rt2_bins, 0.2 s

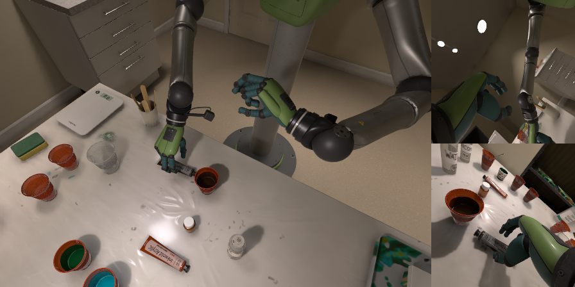R 661 117 45, -1 7 -100, 91 40 2, 45, tips 15 16 125, 24 77 126, 6 76 125, -10 39 64, -21 39 59. L 513 228 311, 34 -79 -51, 21 59 -78, 34, tips 16 -22 124, 23 -71 125, 7 -71 125, -10 -40 66, -21 -39 60. Camera 828 503 699, -38 -45 -81, -76 65 0

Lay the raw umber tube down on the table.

0 125 121 155 128 128 128 137 128 128 128 128 128 128 128 128 128 128 129 130 128 128 129 128 128 128 128 128 128 165 128 128 128 128 128 128 128 128 128 128 128 128 128 128 128
